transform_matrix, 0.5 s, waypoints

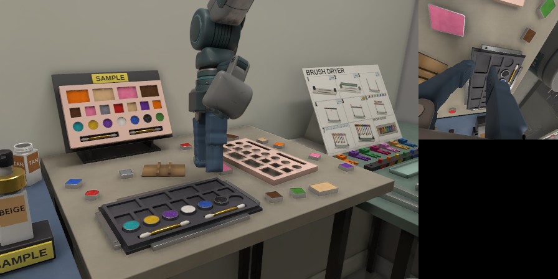R 443 -184 51, -16 23 -96, -84 47 26, 29. Base. Camera 132 315 291, 51 -80 -31, -84 -55 2
matrix: -0.515 -0.842 -0.164 0.443 -0.849 0.474 0.232 -0.184 -0.117 0.259 -0.959 0.051; gripper: 0.029
base: 0.000 0.000 0.000

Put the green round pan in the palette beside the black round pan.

matrix: -0.572 -0.764 -0.299 0.524 -0.804 0.594 0.021 -0.281 0.162 0.252 -0.954 0.038
